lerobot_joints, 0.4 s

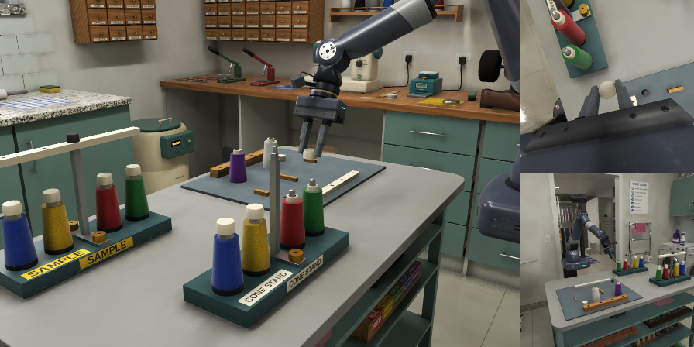R joints -22 39 80 27 54 -82, 515 268 982, 1 40 -92, 100 -2 0, 31. Torso joints 522. Base. Camera -32 1207 1274, 56 -77 -31, -81 -59 -1
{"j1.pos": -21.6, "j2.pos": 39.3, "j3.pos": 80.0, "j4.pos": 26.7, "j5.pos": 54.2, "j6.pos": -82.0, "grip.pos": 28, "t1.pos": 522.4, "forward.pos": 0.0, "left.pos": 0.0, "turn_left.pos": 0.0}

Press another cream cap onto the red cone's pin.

{"j1.pos": -33.0, "j2.pos": 40.7, "j3.pos": 72.6, "j4.pos": 25.0, "j5.pos": 58.7, "j6.pos": -76.7, "grip.pos": 0, "t1.pos": 522.4, "forward.pos": 0.0, "left.pos": -0.1, "turn_left.pos": 0.0}
